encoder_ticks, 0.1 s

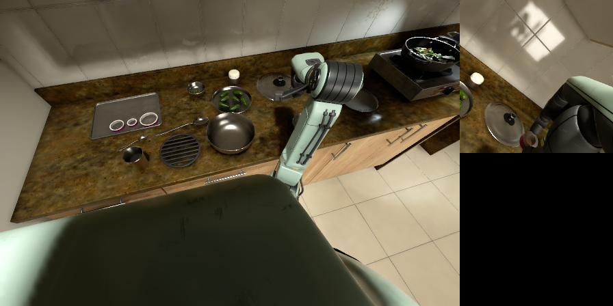R joints -53 38 131 14 -111 -13, 373 495 1143, 24 32 -91, 21 90 38, 9, tips 20 36 149, 21 75 150, 8 53 80, -13 50 71. Torso joints 560. Base. Head 76 58. Camera 46 67 1526, 13 51 -85, 97 -24 0
1447,2486,3544,2211,790,1900,9,20,36,149,21,75,150,8,53,80,-13,50,71,560,0,0,2048,2914,2707

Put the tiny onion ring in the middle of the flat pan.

1447,2486,3544,2211,790,1900,0,20,40,148,22,71,149,8,53,80,-13,50,71,560,47,0,2051,2913,2707
